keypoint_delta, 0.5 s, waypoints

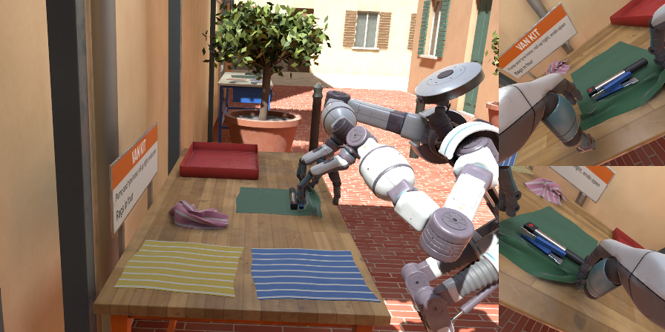R 267 573 1911, -4 100 1, -100 -4 1, 0, tips 22 53 151, 31 69 154, 6 66 152. L 271 553 1673, -4 100 -1, 100 4 -1, 93, tips 21 -1 153, 30 -115 154, 6 -115 155. Base. Camera 1459, 1 26 97, 100 -4 0

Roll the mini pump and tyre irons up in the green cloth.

R500500500t503517493i499486494m500497499 L494507500467499500533502500t500482500i500515500m499516500 B500500500
